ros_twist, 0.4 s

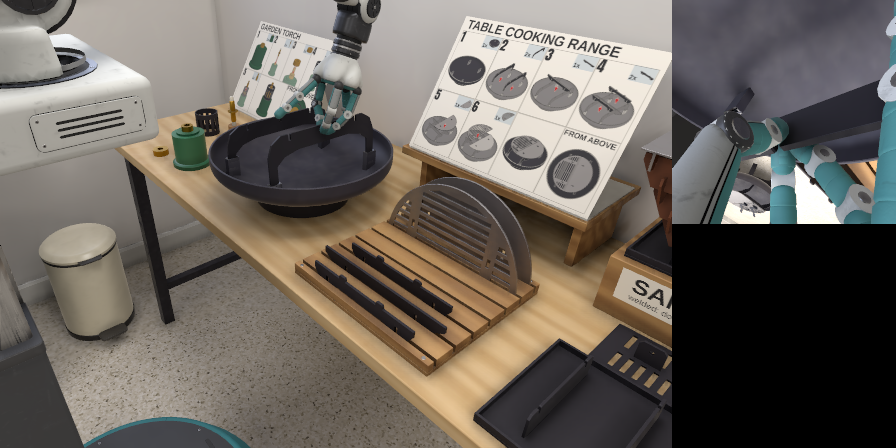R 584 89 172, -38 -3 -92, 2 -100 3, 1, tips 0 -8 146, 100 -32 140, 6 6 146, -5 6 146, -100 -32 140. Base. Camera -51 -716 568, 54 65 -53, 77 -63 1

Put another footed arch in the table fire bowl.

twist: {linear: {x: 0.007, y: 0.000, z: 0.006}, angular: {x: 0.02, y: -0.01, z: 0.00}}
gripper: {position: 0.006}
thumb: {thumb_x: 0.000, thumb_y: 0.000, thumb_z: 0.000}
index: {index_x: 0.000, index_y: 0.000, index_z: 0.000}
middle: {middle_x: 0.000, middle_y: 0.000, middle_z: 0.000}
ring: {ring_x: 0.000, ring_y: 0.000, ring_z: 0.000}
little: {little_x: 0.000, little_y: 0.000, little_z: 0.000}
cmd_vel: {linear: {x: 0.000, y: 0.000}, angular: {z: 0.000}}
